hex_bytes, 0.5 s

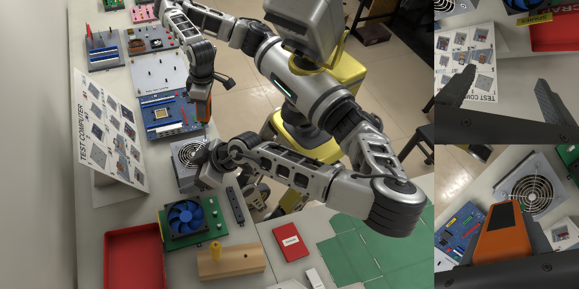R -46 731 695, 0 100 0, -19 0 -98, 42. L -74 708 439, -63 76 15, -24 0 -97, 80. Base. Camera 996, 0 80 60, 100 1 0

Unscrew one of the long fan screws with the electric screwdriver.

9EFBDC813800800800B5380080080080080080045D800800800
